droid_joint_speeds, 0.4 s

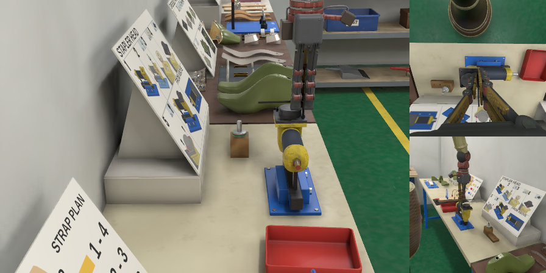R joints -15 13 42 103 -1 21 11, 475 115 990, 1 0 -100, -8 100 0, 3. Torso joints 398. Base. Camera 583 1171 1355, 8 -92 -39, -100 -7 -3

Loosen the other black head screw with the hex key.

[-0.02, -0.01, 0.00, 0.00, 0.01, 0.00, -2.13, 1.00, 0.000, 0.000, 0.000, 0.000]
